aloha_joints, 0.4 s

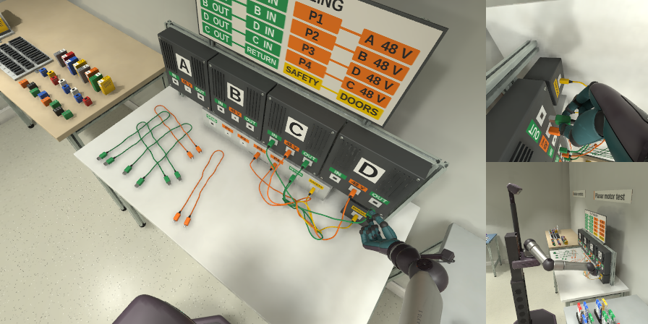R joints 66 103 82 65 131 -51 -67, 687 -159 968, 67 74 -4, -7 2 -100, 1, tips 12 36 123, 16 58 125, 7 45 62, -10 43 56, -22 42 51. Torso joints 825. Base. Camera 160 -43 1760, 46 32 -83, 60 -80 3
[1.144, 1.791, 1.437, 1.138, 2.280, -0.888, -1.178, 0.01, 0.012, 0.036, 0.123, 0.016, 0.058, 0.125, 0.007, 0.045, 0.062, -0.010, 0.043, 0.056, -0.022, 0.042, 0.051, 0.825, 0.000, 0.000, 0.000]

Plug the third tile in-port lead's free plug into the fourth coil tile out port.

[1.144, 1.791, 1.438, 1.137, 2.280, -0.889, -1.179, 0.00, 0.019, 0.060, 0.113, 0.021, 0.034, 0.115, 0.006, 0.045, 0.062, -0.010, 0.042, 0.056, -0.021, 0.042, 0.051, 0.825, 0.000, 0.000, 0.000]
